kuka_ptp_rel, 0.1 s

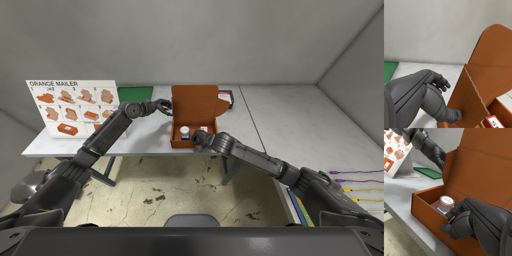R joints 33 36 -63 115 20 -53 66, 467 -5 905, 3 42 -91, 96 22 14, 0, tips 14 34 103, 18 44 106, 2 41 104, -11 38 102, -23 40 92. L joints 37 36 -37 90 71 -42 41, 606 103 994, 0 -81 -59, -100 0 0, 50, tips 13 -7 104, 18 -70 105, 3 -70 105, -11 -70 102, -23 -69 93. Torso joints 786. Base. Head 0 52. Camera 129 1 1449, 62 0 -78, 0 -100 0

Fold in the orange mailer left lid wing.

L: GRIP(51.5)
